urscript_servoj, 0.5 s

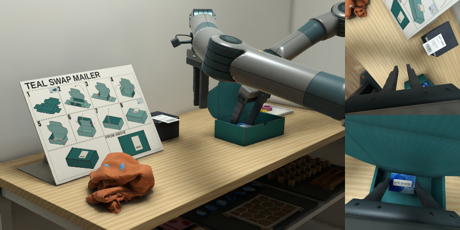R joints 117 18 -122 100 -94 62 -89, 695 -80 41, 40 -6 -91, -15 -99 0, 88. L joints 107 24 -91 73 -77 100 -69, 704 157 161, 0 0 -100, 88 -47 0, 30. Torso joints 528. Base. Camera -263 1480 554, 61 -75 -26, -77 -63 1
servoj([2.0335, 0.3089, -2.1319, 1.7457, -1.6383, 1.0875, -1.5619]) # right
rq_move(79) # right
servoj([1.8593, 0.4258, -1.5893, 1.2666, -1.3512, 1.7378, -1.2078]) # left
rq_move(195) # left
set_torso([0.528])
set_base([0.000, 0.000, 0.0000])

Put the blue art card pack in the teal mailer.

servoj([2.0081, 0.3022, -2.1514, 1.7484, -1.6704, 1.0657, -1.5374]) # right
rq_move(49) # right
set_base([0.000, 0.000, 0.0001])
